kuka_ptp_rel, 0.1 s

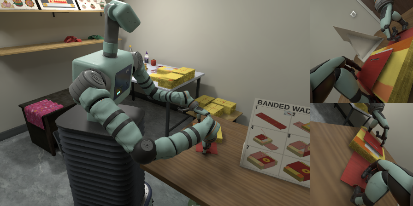R joints 59 31 -49 80 93 -76 -10, 530 -37 1, -1 -7 -100, 21 98 -7, 14, tips 14 20 91, 14 56 91, 5 36 62. L joints 19 34 -21 114 33 -52 33, 528 159 30, 40 -17 -90, -82 36 -44, 48, tips 10 2 103, 13 -81 105, 5 -37 62. Torso joints 207. Base. Camera 493 -823 602, -24 87 -42, 96 27 1

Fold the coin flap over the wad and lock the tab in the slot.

R: PTP_REL {A1 0.73, A2 -0.55, A3 -0.48, A4 -0.67, A5 0.10, A6 -0.75, A7 0.48}
R: GRIP(10.1)
R: SET_thumb({thumb_x -0.2, thumb_y 0.9, thumb_z -0.1})
R: SET_index({index_x -0.3, index_y 0.9, index_z 0.5})
L: PTP_REL {A1 0.01, A2 0.02, A3 0.00, A4 -0.04, A5 0.03, A6 0.05, A7 -0.02}
L: GRIP(48.7)
